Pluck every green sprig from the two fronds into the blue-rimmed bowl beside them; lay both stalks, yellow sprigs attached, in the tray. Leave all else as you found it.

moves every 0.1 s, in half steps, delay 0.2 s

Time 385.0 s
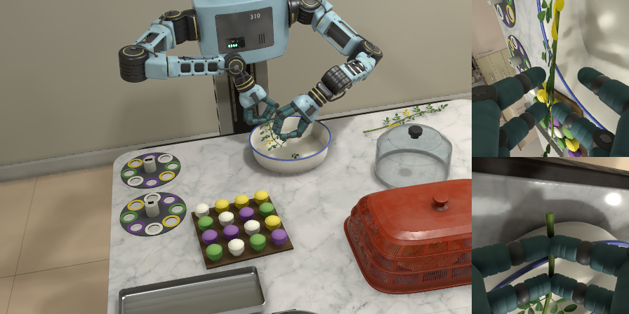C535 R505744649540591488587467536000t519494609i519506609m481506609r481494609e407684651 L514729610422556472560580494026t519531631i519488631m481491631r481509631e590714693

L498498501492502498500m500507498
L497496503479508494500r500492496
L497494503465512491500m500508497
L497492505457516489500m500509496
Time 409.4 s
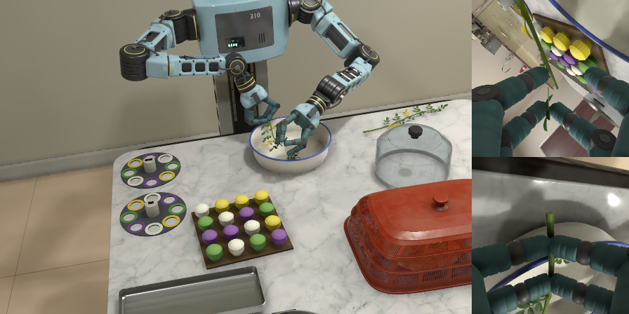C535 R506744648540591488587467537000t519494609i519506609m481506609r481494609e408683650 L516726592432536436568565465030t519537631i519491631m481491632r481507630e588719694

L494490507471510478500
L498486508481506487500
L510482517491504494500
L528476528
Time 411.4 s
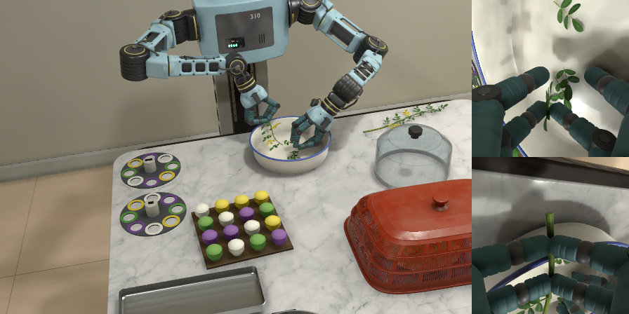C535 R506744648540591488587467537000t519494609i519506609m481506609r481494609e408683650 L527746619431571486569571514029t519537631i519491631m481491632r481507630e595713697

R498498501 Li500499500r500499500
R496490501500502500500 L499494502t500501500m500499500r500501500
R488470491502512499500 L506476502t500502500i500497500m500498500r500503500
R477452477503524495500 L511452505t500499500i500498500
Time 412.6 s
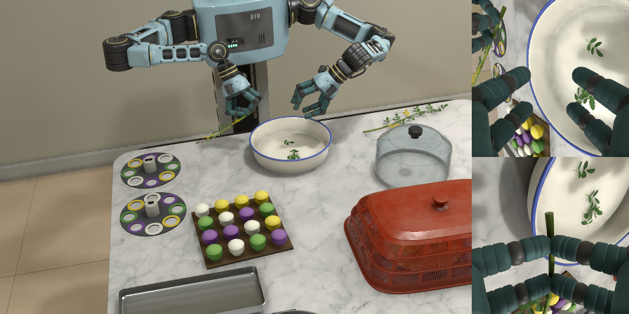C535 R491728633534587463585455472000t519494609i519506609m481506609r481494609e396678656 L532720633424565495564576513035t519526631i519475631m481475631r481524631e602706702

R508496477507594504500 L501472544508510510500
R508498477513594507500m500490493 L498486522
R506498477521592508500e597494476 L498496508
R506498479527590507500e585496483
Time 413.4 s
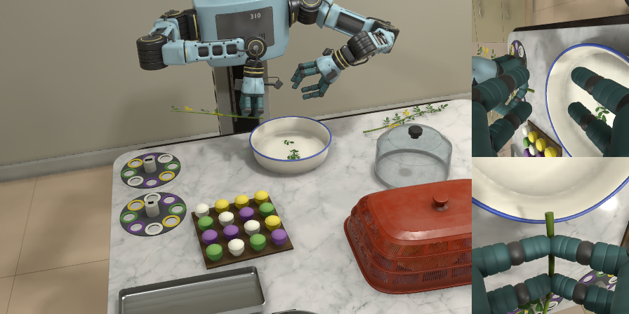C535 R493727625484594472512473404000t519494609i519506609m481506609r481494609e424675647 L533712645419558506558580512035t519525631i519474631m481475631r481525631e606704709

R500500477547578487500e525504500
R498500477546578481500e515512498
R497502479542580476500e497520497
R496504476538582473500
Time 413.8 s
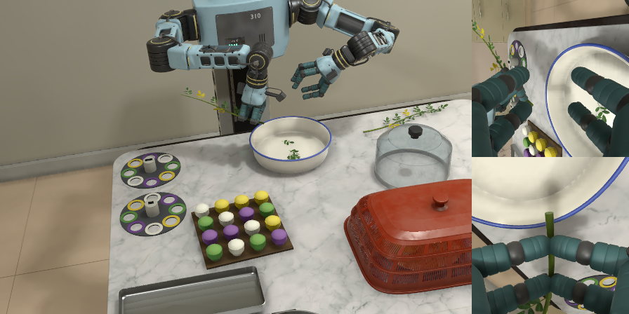C535 R493727621485598513459505409000t519494609i519506609m481506609r481494609e432677646 L533712645419558506558580512035t519525631i519474631m481475631r481525631e606704709

R501514473530584473500
R508524469524584473500
R529532454517584475500
R550536437509582480500
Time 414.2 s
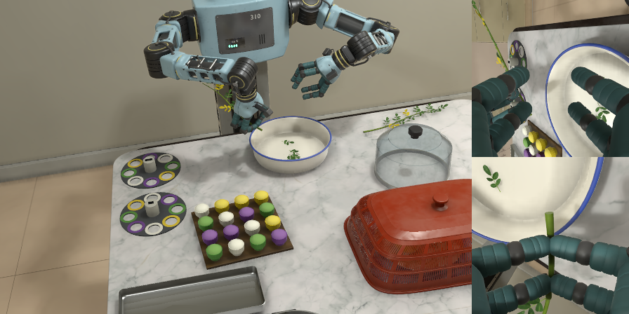C535 R494728617509594532427528437000t519494609i519506609m481506609r481494609e429681646 L533712645419558506558580512035t519525631i519474631m481475631r481525631e606704708

R568540421503578488500
R574540414499572496500
R565532424496558501500
R551524441495544503500
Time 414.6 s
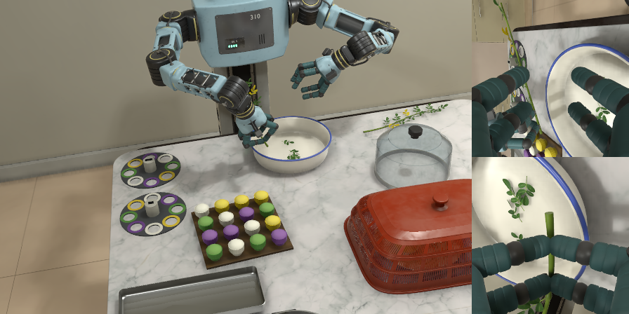C535 R505736604535590526409540485000t519494609i519506609m481506609r481494609e434688646 L533712645419558506558580512035t519525631i519474631m481475631r481525631e606704708

R530512464495526503500
hold
R503500497
hold
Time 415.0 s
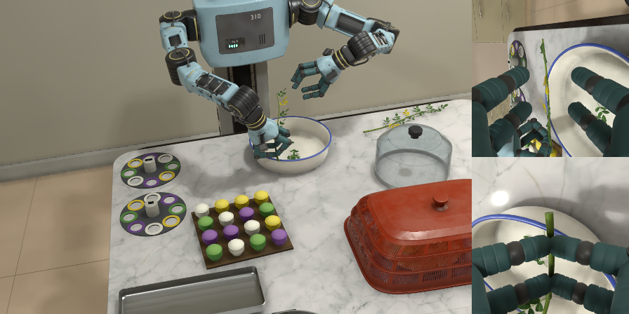C535 R512739596538591519408538503000t519494609i519506609m481506609r481494609e444688647 L533712645419558506558580512035t519525631i519474631m481475631r481525631e606704708

hold
hold
hold
R497498503
R495498503t500507495r500510492 L497498503
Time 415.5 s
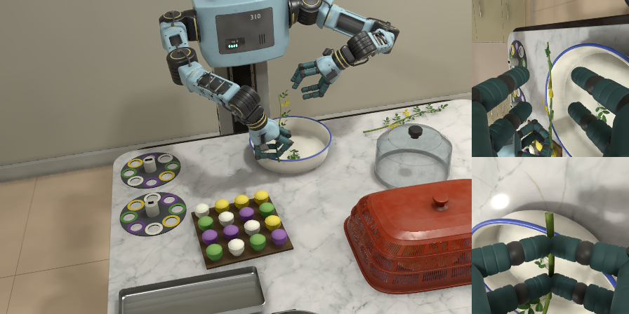C535 R512739595538591517408538503000t519494609i519506609m481506609r481494609e445688648 L533712645419558506558580512035t519525631i519474631m481475631r481525631e606704708

hold
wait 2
R498508499 L499510498t500494500i500506500m500506500r500495500
R499518496 L498520493
R500524494 L500526494i500506500
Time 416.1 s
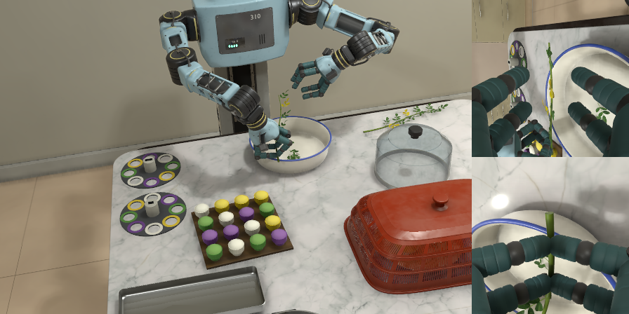C535 R512739595538591517408538503000t519494609i519506609m481506609r481494609e445688647 L533712645419558506558580512035t519525631i519474631m481475631r481525631e606704709

R501524498 L499526496t500497499i500505499m500504499r500496499
R500520500 L488524497500502500500t500499500i500502500m500501500r500498500
R499516504 L474526497502504499500
L457530499
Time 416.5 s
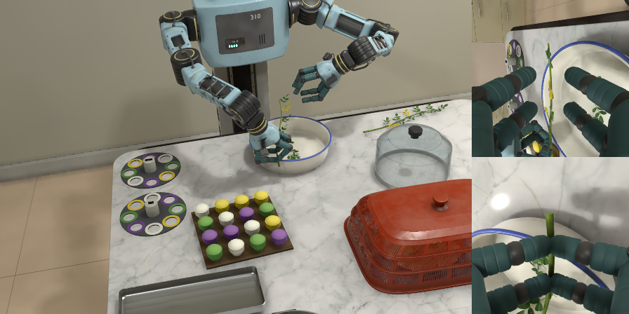C535 R512743594538591517408538503000t519494609i519506609m481506609r481494609e448690648 L533717643419558506558581512022t519519631i519481631m481481631r481520631e606706708

R497504503 L446534500503502497500
L452530502
L462524502
L479514503
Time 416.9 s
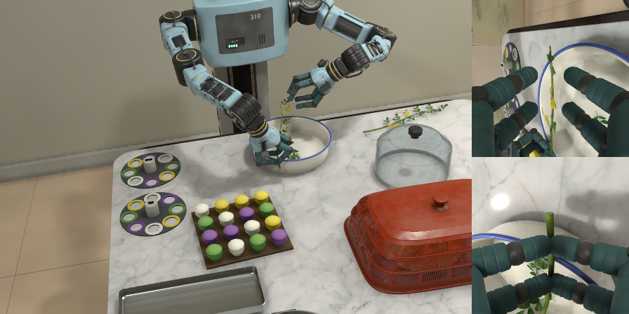C535 R512744594538591517408538503000t519494609i519506609m481506609r481494609e449690649 L527721643419558508559580512022t519519631i519481631m481481631r481519631e603708706

hold
hold
hold
hold
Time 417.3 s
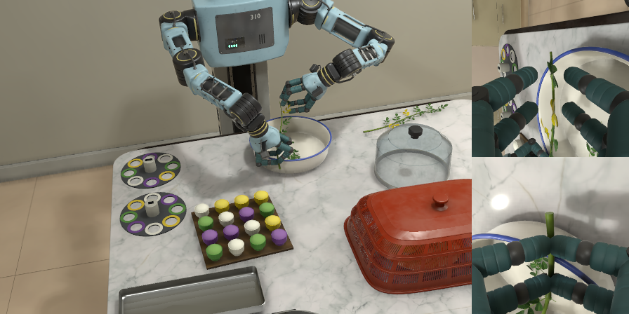C535 R512744594538591517408538503000t519494609i519506609m481506609r481494609e449690649 L522725643420559508559580512022t519519631i519481631m481480631r481519631e602710704

hold
Lt500492500i500505500m500504500r500506500
hold
Lt500492499i500505500m500504500r500506500
Lt500493499i500505499m500505500r500507500
Li500506499m500505500r500507500
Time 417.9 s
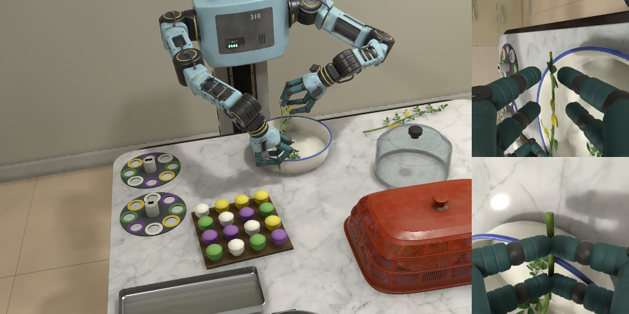C535 R512744594538591517408538503000t519494609i519506609m481506609r481494609e449690649 L522725643420559508559580512011t519512631i519485631m481483631r481524631e602710704

Lt500496499i500506499
Lt500496499i500505499
Lt500495499i500506499
Lt500494498
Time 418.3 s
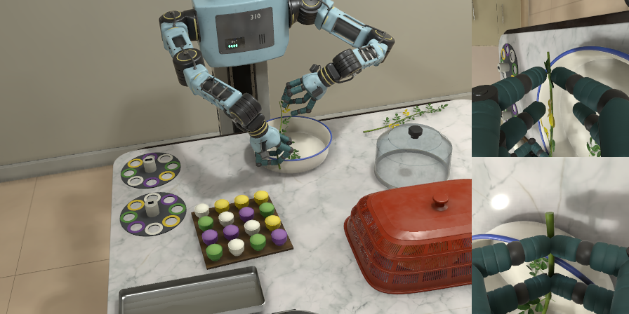C535 R512744594538591517408538503000t519494609i519506609m481506609r481494609e449690649 L522725643420559508559580512002t519508631i519489631m481488631r481530631e602710704

Lt500494498i500507498
Lt500494497i500509497
hold
Lt500494496
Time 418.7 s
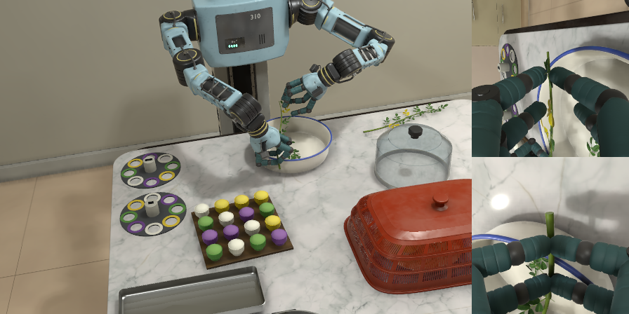C535 R512744594538591517408538503000t519494609i519506609m481506609r481494609e449690649 L522725643419559508559580512001t519507631i519489632m481489631r481531631e602710705

L498498501502500501500
L498496499515494500500
L497494497528488497500
L495494497538484496500
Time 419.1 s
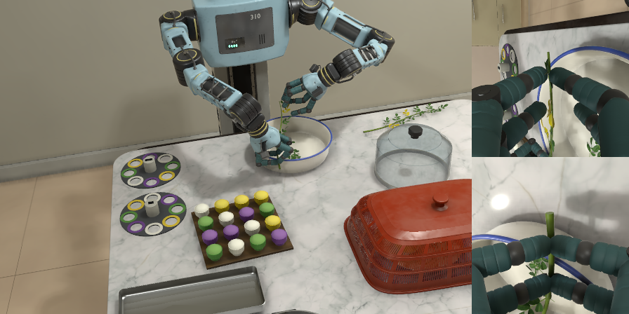C535 R512744594538591517408538503000t519494609i519506609m481506609r481494609e449690649 L522724643419558509559579514000t519507630i519490632m481489631r481531631e602710704

L493492496543482495500
L495492497547482496500
L495490497545482495500e489486479
L494488498534486497500
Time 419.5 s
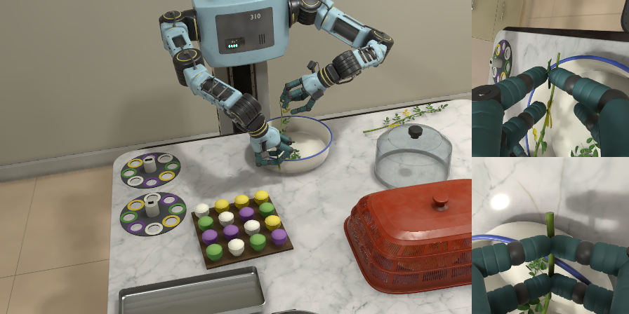C535 R512744594538591517408538503000t519494609i519506609m481506609r481494609e449690649 L522723643420558515558571539000t518506630i519490632m481489631r481531631e600709701

L499484498521490497500
L513478497
L532474496502500499500
L549476488492504498500
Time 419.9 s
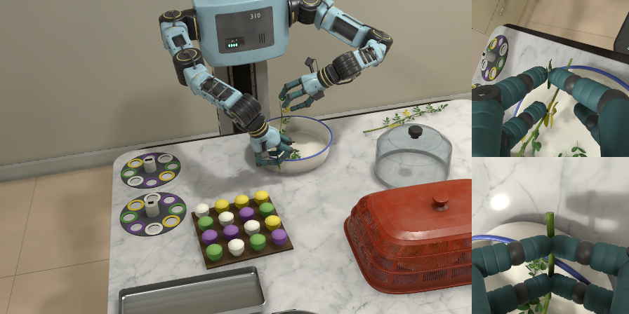C535 R512744594538591517408538503000t519494609i519506609m481506609r481494609e449690649 L522721642419556519556563554000t518506630i519490632m481489631r481531631e599707699

L555490479480510497500
L543532464456522493500
L521578452437534490500
L495612447429538487500
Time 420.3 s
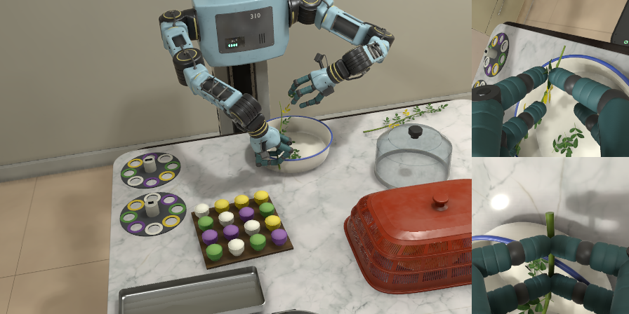C535 R512744594538591517408538503000t519494609i519506609m481506609r481494609e449690649 L530718639421558518559565548000t518506630i519490632m481489631r481531631e600705699

L479624447433534487500e471534484
L472612457449524489500
L475588471465516493500
L481552485
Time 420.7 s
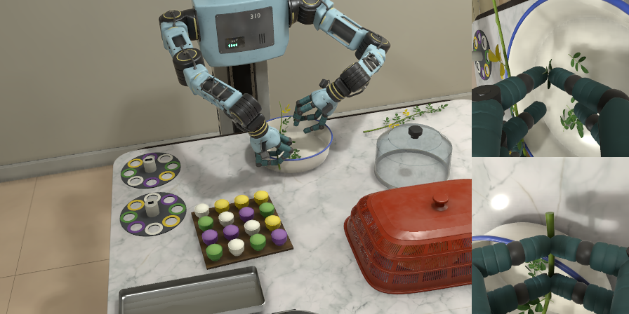C535 R512744594538591517408538503000t519494609i519506609m481506609r481494609e449690649 L530737630427568509569572507000t518506630i519490632m481489631r481531631e596709697

Ri500488490
hold
hold
hold
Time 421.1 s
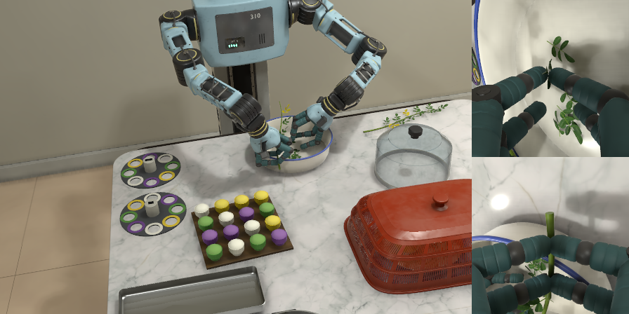C535 R512744594538591517408538503000t519494609i519506609m481506609r481494609e449690649 L527746627429570505570571496000t518506630i519490632m481489631r481531631e593713696

Lt500500501i500503499
L499498498i500501499
L502486484502500501500t500501500i500499500m500499500r500501500
L509470465505500503500t500502499i500497500m500496500r500504500
L516450440511498507500t500504499i500495500m500494500r500506500
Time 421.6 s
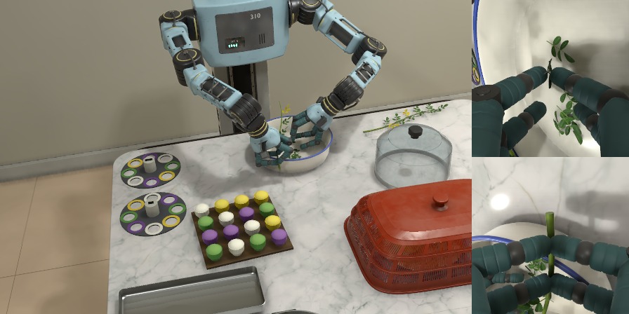C535 R512744594538591517408538503000t519494609i519506609m481506609r481494609e449690649 L527746627429570505570571496002t518508631i519489632m481489631r481531631e593713695

L518434424516498510500r500502500
L508428422525496517500t500508500i500493499m500495500r500497500
L495430434534494521500t500507501i500495499r500493500
L474448456536494522500t500506501r500491500
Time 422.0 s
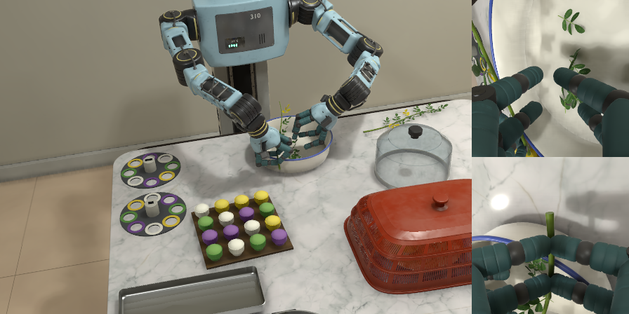C535 R512744594538591517408538503000t519494609i519506609m481506609r481494609e449690649 L530739618427567508568574500009t518511630i519485632m481484631r481535631e587709688

L459472477532494519500i500499500r500490500
L450502495520496511500r500490500
L447522507
L456528511
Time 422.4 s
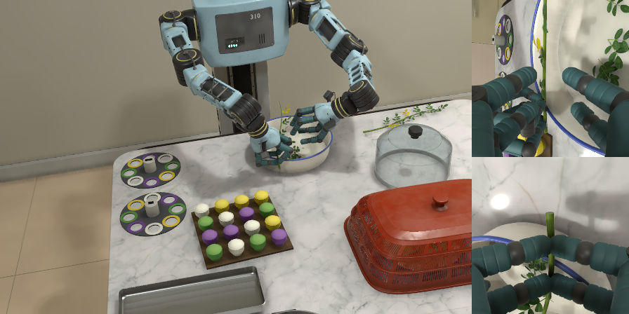C535 R512744594538591517408538503000t519494609i519506609m481506609r481494609e449690649 L527729609419555519558580517021t518518631i519481631m481481631r481526631e572700676

L466522512t500501500
L481514508
hold
hold
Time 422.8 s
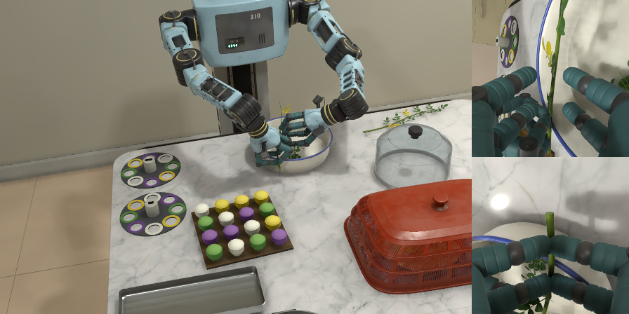C535 R512744594538591517408538503000t519494609i519506609m481506609r481494609e449690649 L519733610417552520556580521022t518519631i519481631m481481631r481520631e569703675

hold
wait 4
L501498504
hold
hold
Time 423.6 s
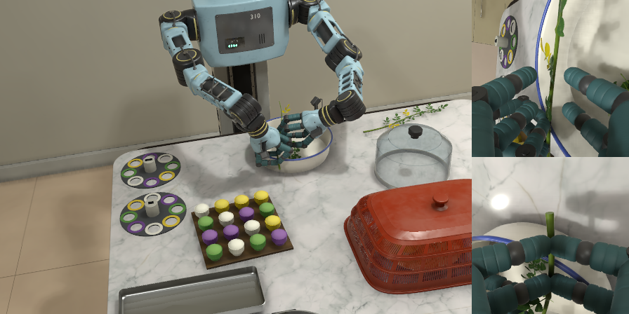C535 R512744594538591517408538503000t519494609i519506609m481506609r481494609e449690649 L518734610417552520556580521022t518519631i519481631m481481631r481519631e569704676

hold
Lt500510500i500505500m500505500r500496501
Lm500504501r500495500
Ri500488489r500510493 Lt500508500i500505500r500495500
Li500504500m500504500r500494499
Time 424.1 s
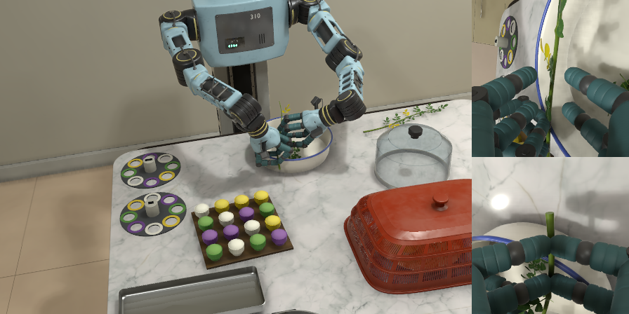C535 R512744594538591517408538503000t519494609i519506609m481506609r481494609e449690649 L518734610417552520556580521024t518521631i519482631m481482631r481519631e570704676

Lm500506499r500494499
Lm500506499r500494499
Lm500505499r500494498
Lr500494499
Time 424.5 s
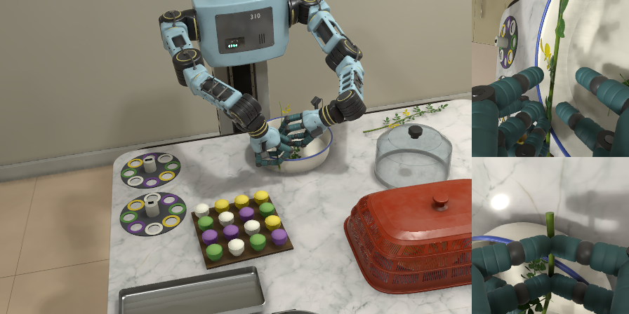C535 R512744594538591517408538503000t519494609i519506609m481506609r481494609e449690649 L518734610417552520556580521026t518529631i519487631m481487632r481512631e570704676

Lm500503500r500494499
Lm500505499r500494498
Lm500506499r500492497
Lm500507498r500492496
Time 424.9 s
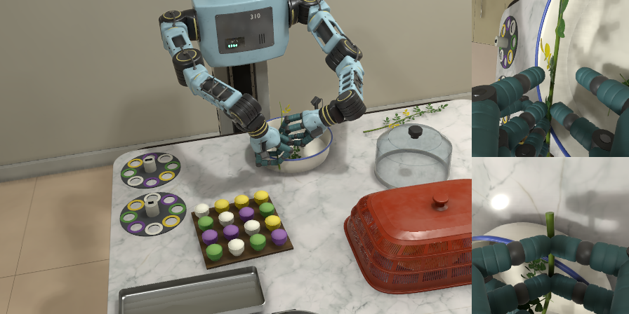C535 R512744594538591517408538503000t519494609i519506609m481506609r481494609e449690649 L518734610417552520556580521025t518529631i519488631m481490632r481507630e570704676

Lm500508497
L497498503498500501500r500492496
L497496503487506503500
L497494503474512505500
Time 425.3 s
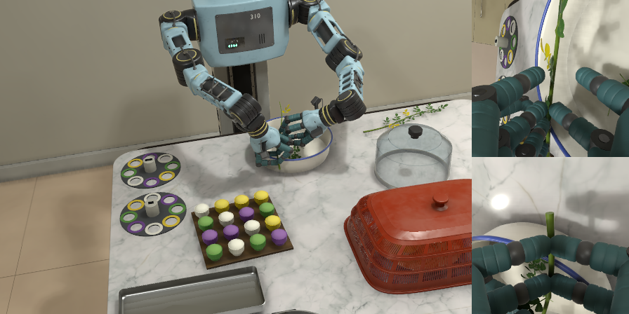C535 R512744594538591517408538503000t519494609i519506609m481506609r481494609e449690649 L518734610417552520556580521025t518529631i519488631m481490632r481507630e570704676

L497492503463516507500
L497492503456518509500e518506509
L497492503454518509500
L497492503456518509500
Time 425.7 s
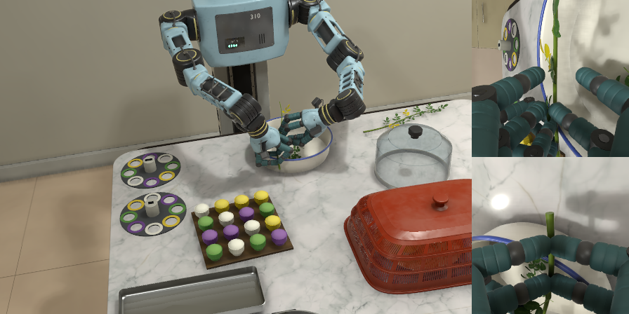C535 R512744594538591517408538503000t519494609i519506609m481506609r481494609e449690649 L518733610417552518554584508025t518529631i519488631m481490632r481506630e571705677

L497488503467514506500
L500484500478510505500
L511480497
L526476495
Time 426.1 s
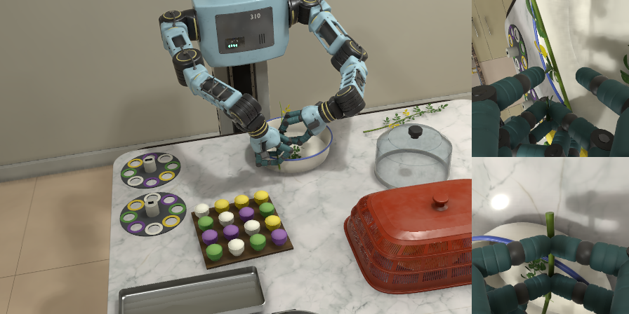C535 R512744594538591517408538503000t519494609i519506609m481506609r481494609e449690649 L517732610416552513550585481025t518529631i519488631m481490632r481506630e575707679

L543470495501498498500
L557472496502494492500
L556502508508486479500
L545538524514478469500
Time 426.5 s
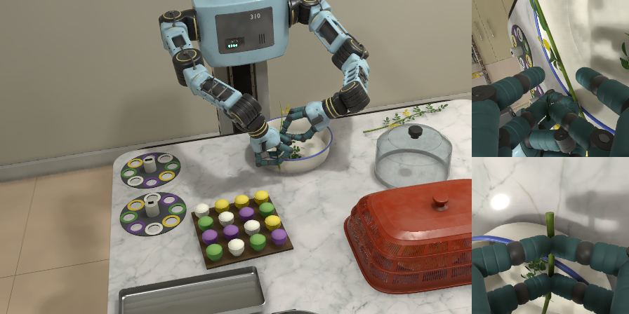C535 R512744594538591517408538503000t519494609i519506609m481506609r481494609e449690649 L522727609416552512549584477025t518529631i519488631m481490632r481506630e576704679

L521574539515474467500
L501590544514478471500e542534544
L487584540509486480500e526530534
L482568530505492487500e513522522
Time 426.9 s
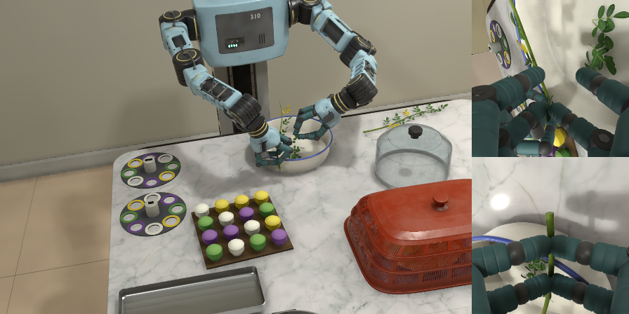C535 R512744594538591517408538503000t519494609i519506609m481506609r481494609e449690649 L529735612424565506564576489025t518529631i519488631m481490632r481506630e585708685

L487540519
hold
hold
hold
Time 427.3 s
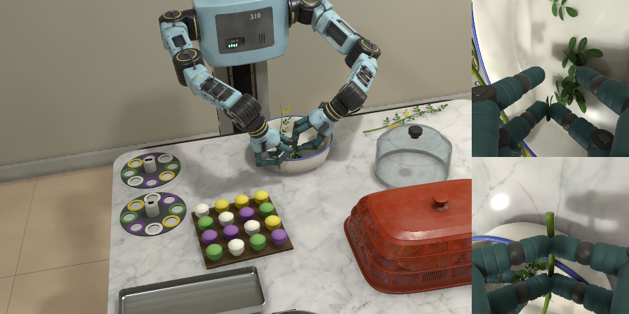C535 R512744594538591517408538503000t519494609i519506609m481506609r481494609e449690649 L527745617429571505570571495025t518529631i519488631m481490632r481506630e587710688

Lm500501499r500499499
Lr500499500
Lt500501500i500499500m500499500r500501500
Lt500504500i500496500m500497500r500503500
Lt500502500r500503500
